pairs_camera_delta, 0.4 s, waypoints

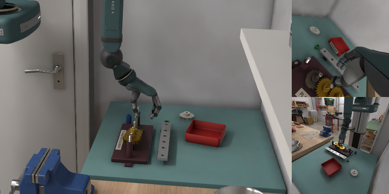R -5 58 1671, -3 93 37, 100 1 4, 32, tips 15 23 124, 21 70 125, 4 71 125. Camera 775, 3 -93 -37

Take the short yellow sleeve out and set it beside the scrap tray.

position x=-36 y=+25 z=-47 rotation rx=-0.3 ry=+6.2 rz=+3.0 grip=-1 thumb thumb_x=+0 thumb_y=+0 thumb_z=+0 index index_x=+0 index_y=+0 index_z=+0 middle middle_x=+0 middle_y=+0 middle_z=+0
